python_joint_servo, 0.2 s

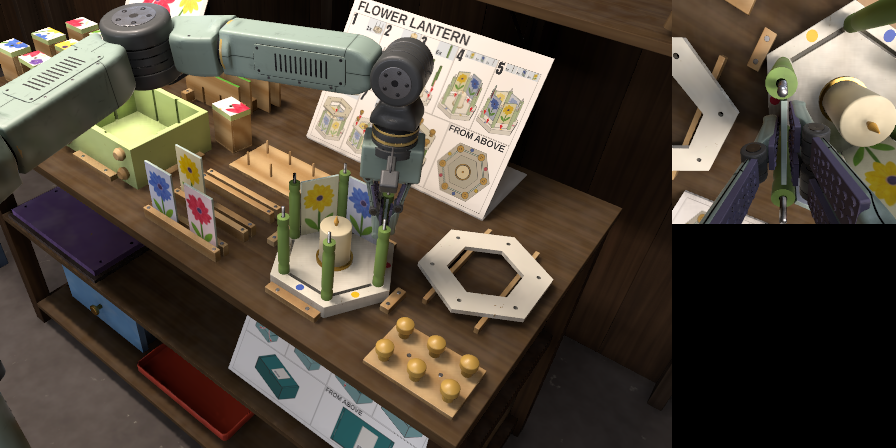R joints 7 96 87 88 84 93 78, 576 -443 111, 0 0 -100, -11 99 0, 8. Torso joints 618. Camera -140 -526 701, 75 17 -64, 25 -97 4
arm.servo_j([0.128, 1.674, 1.524, 1.533, 1.465, 1.616, 1.367])
arm.gripper.move(0.008)
torso.move(0.618)

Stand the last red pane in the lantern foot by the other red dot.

arm.servo_j([0.128, 1.688, 1.513, 1.529, 1.452, 1.628, 1.369])
arm.gripper.move(0.009)
